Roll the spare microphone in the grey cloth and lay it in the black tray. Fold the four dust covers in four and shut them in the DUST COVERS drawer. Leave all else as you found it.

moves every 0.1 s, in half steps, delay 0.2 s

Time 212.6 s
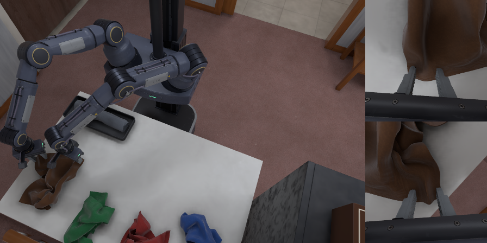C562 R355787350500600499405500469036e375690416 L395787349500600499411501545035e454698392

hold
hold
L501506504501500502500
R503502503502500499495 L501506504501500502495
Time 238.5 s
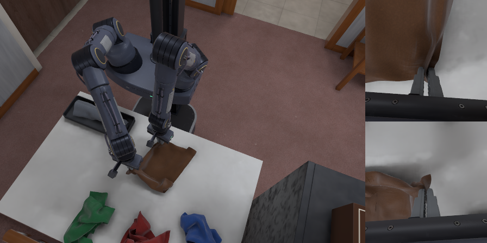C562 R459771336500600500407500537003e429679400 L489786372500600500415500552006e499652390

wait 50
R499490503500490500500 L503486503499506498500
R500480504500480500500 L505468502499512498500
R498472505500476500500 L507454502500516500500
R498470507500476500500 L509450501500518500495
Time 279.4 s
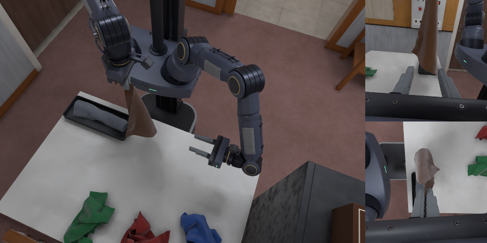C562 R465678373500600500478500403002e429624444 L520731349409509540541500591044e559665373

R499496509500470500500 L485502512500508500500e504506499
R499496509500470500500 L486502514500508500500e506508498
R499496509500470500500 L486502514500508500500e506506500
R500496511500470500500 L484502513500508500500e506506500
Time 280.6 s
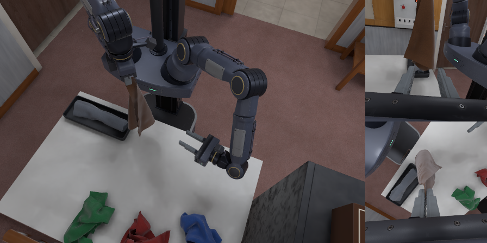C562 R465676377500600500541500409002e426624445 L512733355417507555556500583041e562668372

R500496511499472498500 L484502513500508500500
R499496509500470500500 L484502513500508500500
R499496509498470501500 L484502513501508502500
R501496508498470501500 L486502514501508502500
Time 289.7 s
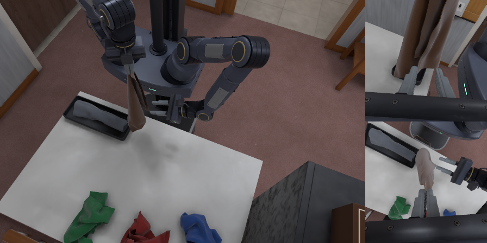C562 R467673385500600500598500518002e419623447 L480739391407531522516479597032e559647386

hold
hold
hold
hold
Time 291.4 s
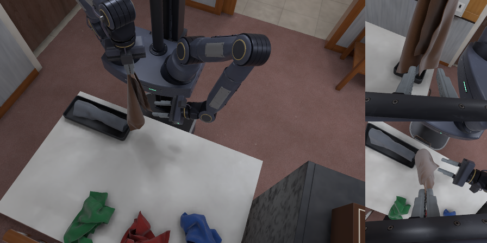C562 R467673385500600500598500518002e419623447 L483738389407531522516480597038e559646388

L514494492500500500503
L514494492
L512494493
L509496496
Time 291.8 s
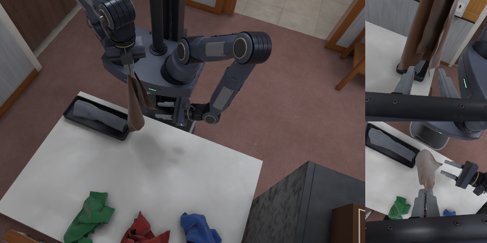C562 R467673385500600500598500518002e419623447 L487737387407531522516480597041e560645389

hold
hold
hold
hold
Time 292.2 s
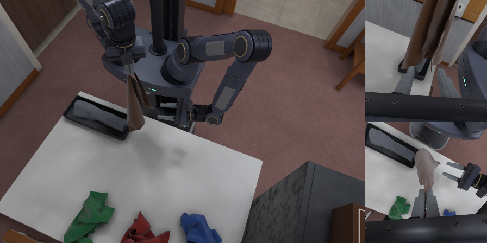C562 R467673385500600500598500518002e419623447 L488737386407531522516479597041e560645390

hold
hold
hold
hold
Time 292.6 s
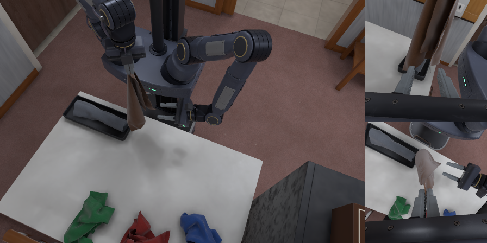C562 R467673385500600500598500518002e419623447 L488737386407531522516480597041e560645390

hold
hold
hold
hold
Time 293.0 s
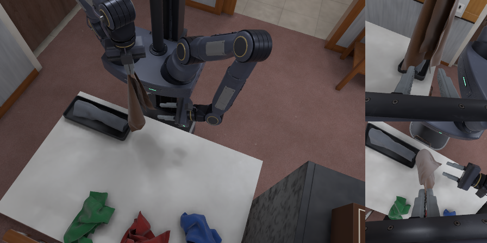C562 R467673385500600500598500518002e419623447 L488737386407531522516479597041e560645390

hold
hold
hold
hold
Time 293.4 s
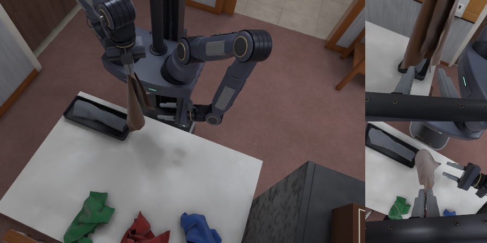C562 R467673385500600500598500518002e419623447 L488737386407531522516479597041e560645390

hold
hold
hold
hold
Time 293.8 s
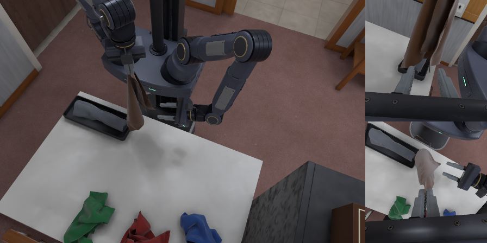C562 R467673385500600500598500518002e419623447 L488737386407531522516480597041e560645390

hold
hold
hold
hold
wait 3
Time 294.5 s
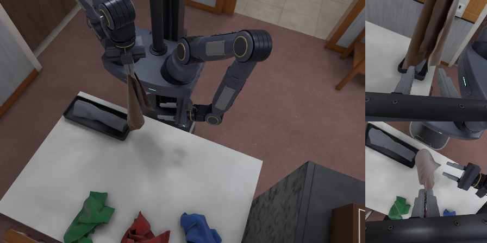C562 R467673385500600500598500518002e419623447 L488737386407531522516480597041e560645390

hold
hold
hold
hold
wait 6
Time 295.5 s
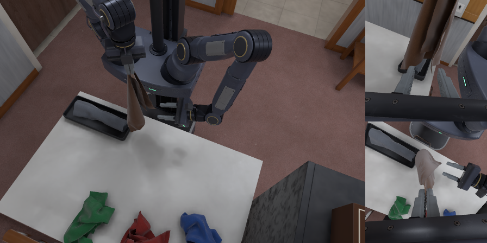C562 R467673385500600500598500518002e419623447 L488737386407531522516480597041e560645390

hold
hold
hold
hold
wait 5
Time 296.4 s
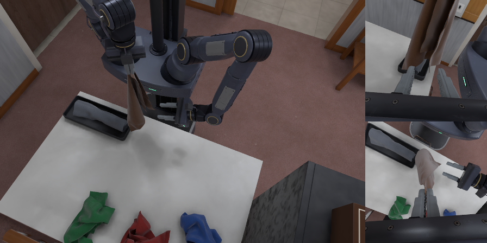C562 R467673385500600500598500518002e419623447 L488737386407531522516480597041e560645390

hold
hold
hold
L492500512
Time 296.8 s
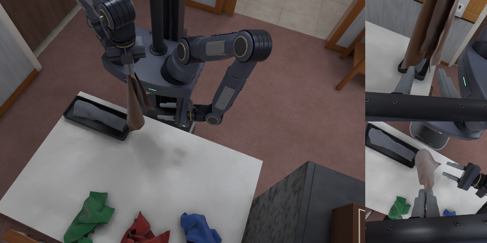C562 R467673385500600500598500518002e419623447 L488737386407531522516480597041e560645390

L485500521
L478502521
L475506514499500498497
L474508510
L473508508
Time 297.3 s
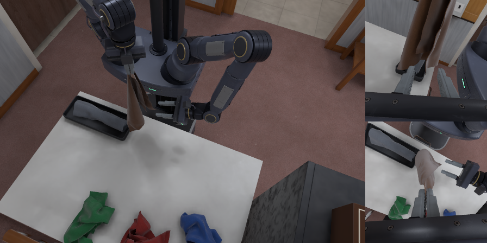C562 R467673385500600500598500518002e419623447 L485737388407531522516479597041e560645389

L475506508500498500497
L478506509
L485504506500500500500
L493500503
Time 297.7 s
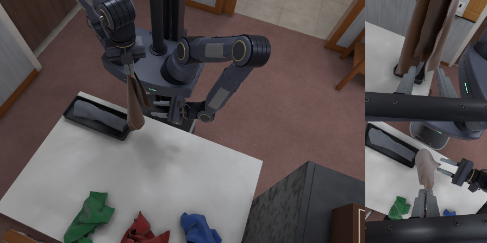C562 R467673385500600500598500518002e419623447 L480739390407531521515480597038e559648386

hold
hold
L499498503500500500462
hold
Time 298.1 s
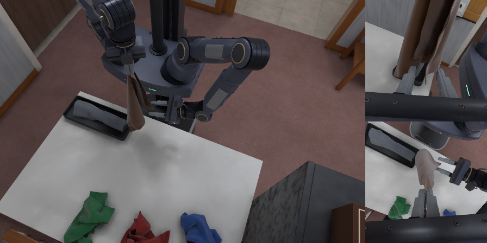C562 R467673385500600500598500518002e419623447 L479740390407531522516479597038e559648385

hold
hold
hold
hold
hold
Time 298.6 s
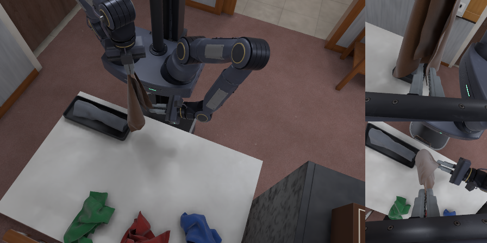C562 R467673385500600500598500518002e419623447 L479740390407531522516479597002e559648385

hold
hold
hold
hold
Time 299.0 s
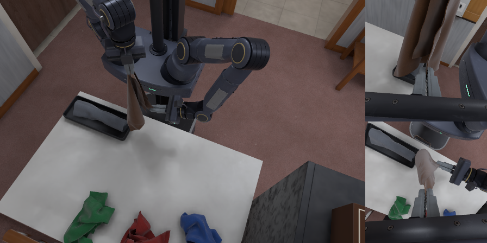C562 R467673385500600500598500518002e419623447 L479740390407531522516479597002e559648385

hold
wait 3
R497506503500514500500 L509498496493504494500
R495514504500528500500 L522496489487508490500
R493518505500536500500 L526494485484510487500
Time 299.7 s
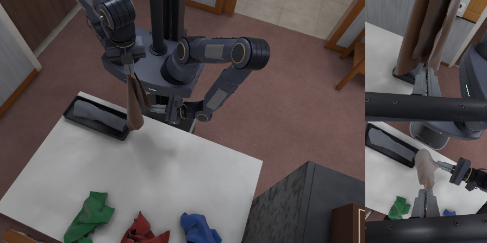C562 R467674385500600500599500514002e419623447 L479740390408532522516480597002e558647386

R494518502498536501500 L526492483484510487500
R494518502498536501500 L524490484484510487500
R494518502500536500500 L526488483484510487500
R494518502500536500500 L526486483484510487500
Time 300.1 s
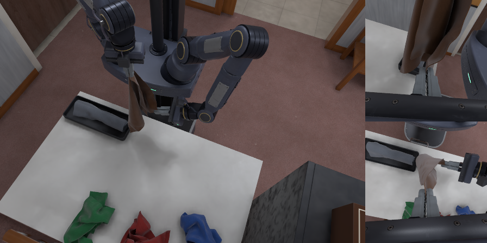C562 R466678385500600500599500489002e419623448 L485738386413543524522489597002e556640393

R494518502500536500500 L526486483486510486500
R494518502500536500500 L525486482486510486500
R496516501499538498500 L527484481484510487500
R496516500499538498500 L527482481487508484500
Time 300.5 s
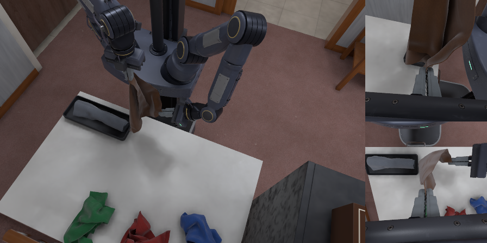C562 R465682385500600500593500464002e419623448 L490736382419554525528497596002e554634399

R496516501500536500500 L529480480490504480500
R494518500500536500500 L528476478491502478500
R496516500500536500500 L530474478491502478500
R494516500500536500500 L529470476490504476500
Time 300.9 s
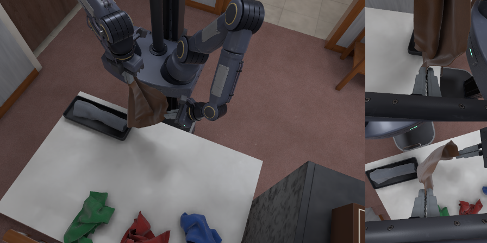C562 R464686384500600500581500441002e420622449 L497732377428566523531501595002e552629407

R496516500500536500500 L529468476492504475500
R496516500498536501500 L528464474493504477500
R496516500500536500500 L529466476491504478500
R496516500500536500500e512500504 L528466478491504478500
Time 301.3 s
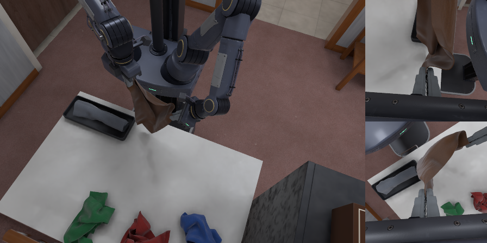C562 R463689383500600500563500422002e421622449 L503725371441578521534500594002e550626415

R496518500500538500500 L528466478490502476500
R498518501500538500500 L526468479491502478500
R497518499500538500500 L525470482491504478500
R497518499500536500500 L524474484493502477500
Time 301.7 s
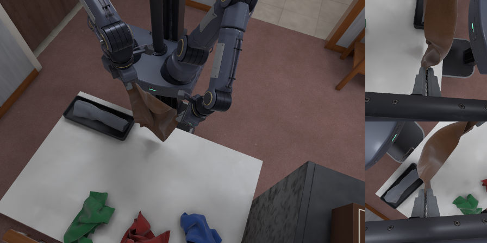C562 R463693383500600500540500408002e423622449 L509719366455588516535501594002e549624421

R498518501500538500500 L525474486490502476500
R498520501497540499500 L523476487490500476500
R498520501498540501500 L521476488490500476500
R498520501500538500500 L521476488491500478500
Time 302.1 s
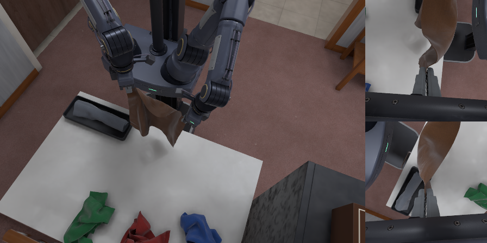C562 R463697382500600500514500401002e424622449 L514714363470595511537500593002e549624425

R500520500500538500500 L521476488491500478500
R502520499499540498500 L522476489491500478500
R502520499500540500500 L520478490491500478500
R500522500500540500500 L518478491490500476500
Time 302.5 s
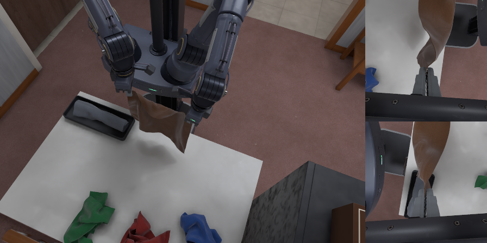C562 R463702382500600500486500401002e426622448 L518709360486599506536500593002e549623427

R500522500500536500500 L517480493491500478500
R501512502499524498500 L509486496492500486500
R499504503
hold
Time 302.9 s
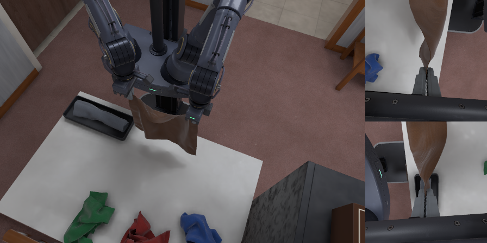C562 R463706381500600500463500407002e428623447 L522706358500600500536501593002e549623428

hold
hold
hold
hold
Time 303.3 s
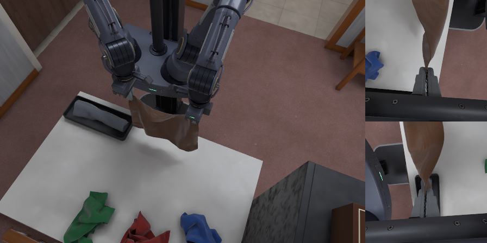C562 R463706381501600500463500407002e428623447 L522706358500600499536501593002e549623428

hold
hold
hold
hold
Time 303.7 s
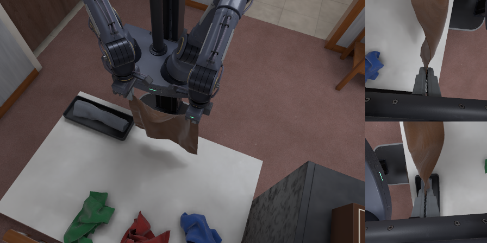C562 R463706381501600500463500407002e428623447 L522706358500600499536501593002e549623428

hold
hold
hold
hold
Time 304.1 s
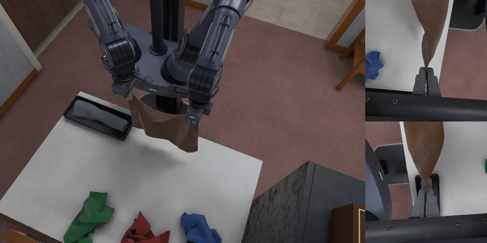C562 R463706381501600500463500407002e428623447 L522706358500600499536501593002e549623428

hold
hold
hold
hold
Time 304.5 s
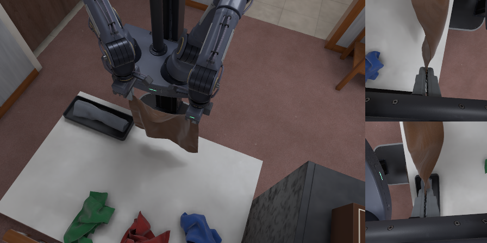C562 R463706381501600500463500407002e428623447 L522706358500600499536501593002e549623428

hold
hold
hold
hold
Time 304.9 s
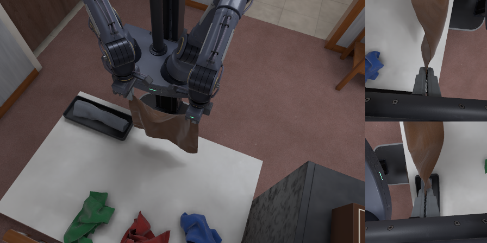C562 R463706381501600500463500407002e428623447 L522706358500600499536501593002e549623428

hold
hold
hold
hold
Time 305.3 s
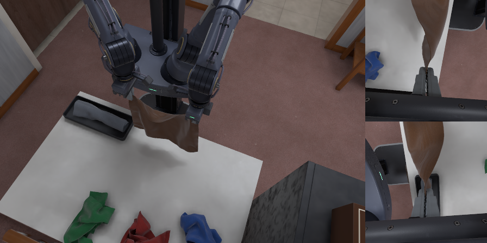C562 R463706381501600500463500407002e428623447 L522706358500600499536501593002e549623428

hold
hold
hold
hold
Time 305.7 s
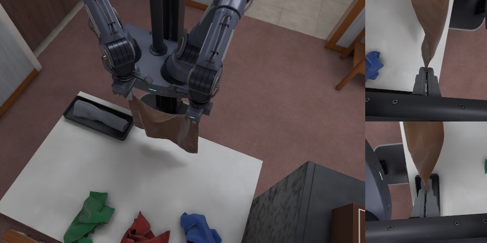C562 R463706381501600500463500407002e428623447 L522706358500600499536501593002e549623428

hold
hold
hold
hold
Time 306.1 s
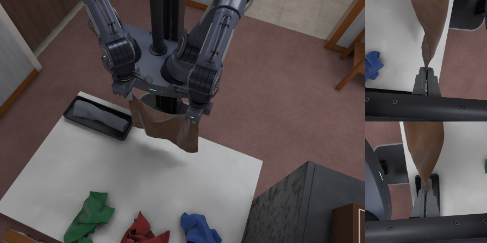C562 R463706381501600500463500407002e428623447 L522706358500600499536501593002e549623428

hold
hold
hold
hold
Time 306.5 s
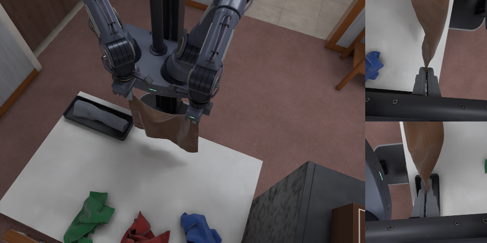C562 R463706381501600500463500407002e428623447 L522706358500600499536501593002e549623428

hold
R505502513 L507502512
R511506523 L517506521
R514508529 L522508528
R512508530 L521508526500502500500
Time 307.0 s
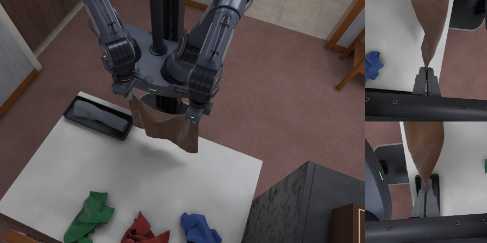C562 R464706382501600500463500407002e428622448 L523706359500600499536501593002e549623430

R511508528 L520508524
R514510529 L520508524
R514508529 L521506526
R514508529 L521508526
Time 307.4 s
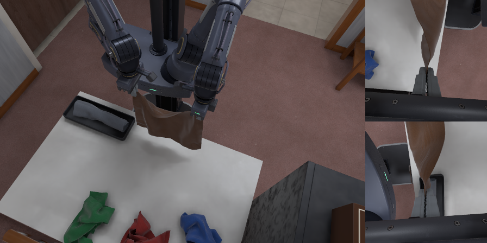C562 R466708388500600500463500407002e428622451 L528708364500600500537501593002e549623435

R512508530 L521508526
R511508528 L518508525
R507504519 L511502517
hold
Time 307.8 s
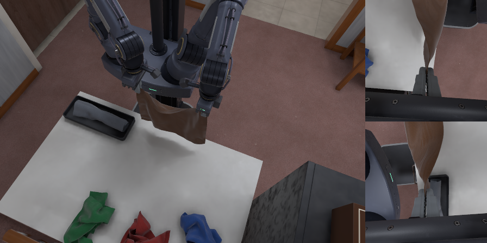C562 R469710393500600500463500407002e428621453 L532710368500600499537501593002e549622440

hold
hold
hold
hold
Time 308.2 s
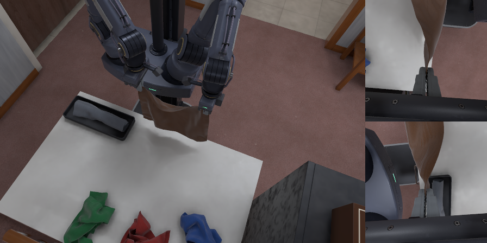C562 R470711394501600500463500407002e428621453 L533711370500600500537500593002e549622441

hold
hold
hold
hold
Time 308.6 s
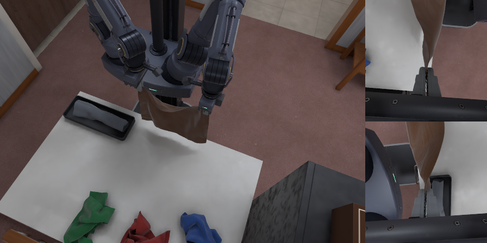C562 R470711394501600500463500407002e428621453 L533711370500600500537501593002e549622441

hold
hold
hold
hold
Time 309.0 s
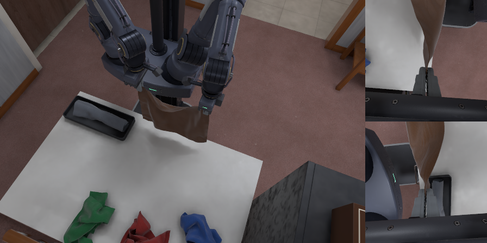C562 R470711394501600500463500407002e428621453 L533711370500600500537501593002e549622441

hold
hold
hold
hold
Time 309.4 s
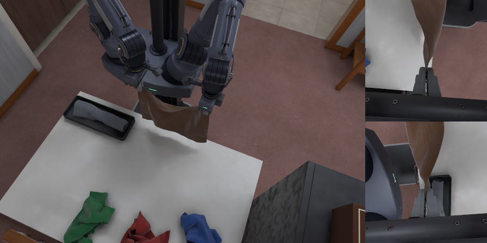C562 R470711394501600500463500407002e428621453 L533711370500600500537501593002e549622441

hold
hold
hold
hold
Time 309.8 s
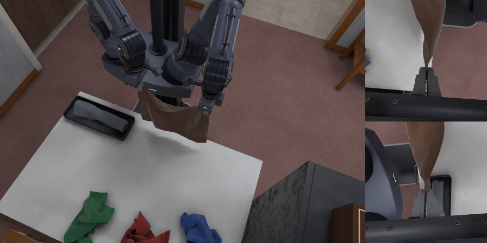C562 R470711394501600500463500407002e428621453 L533711370500600500537501593002e549622441

hold
hold
hold
hold
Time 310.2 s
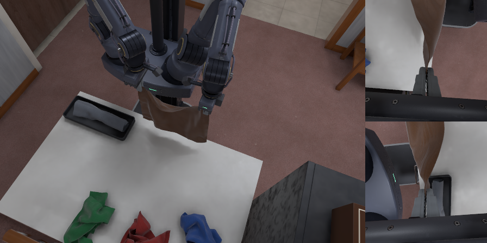C562 R470711394501600500463500407002e428621453 L533711370500600500537501593002e549622441

hold
hold
hold
hold
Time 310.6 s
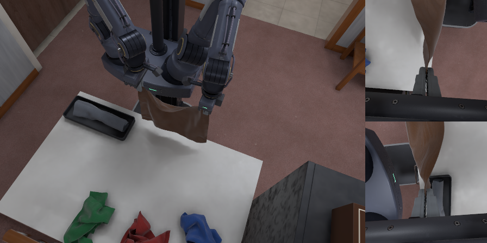C562 R470711394501600500463500407002e428621453 L533711370500600500537501593002e549622441

hold
hold
hold
hold
hold
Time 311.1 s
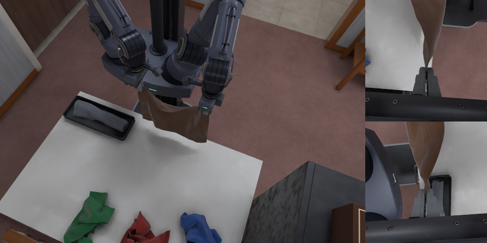C562 R470711394501600500463500407002e428621453 L533711370500600500537501593002e549622441

R498500505 L504500500
R494500507 L509500501
R493498509 L512498502
R493498509 L512498502
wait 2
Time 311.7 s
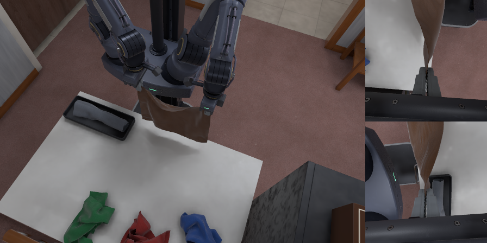C562 R469711395501600500463500407002e427621454 L535711369500600500537501593002e549622441

L499498503
hold
hold
hold
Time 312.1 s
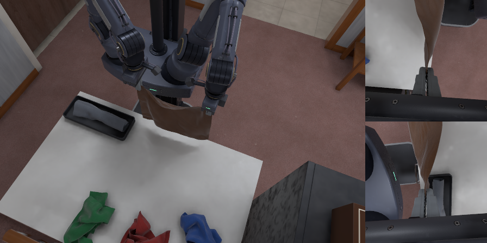C562 R469711396500600500463500407002e427621454 L536711369500600500537501593002e549622441

hold
hold
hold
hold
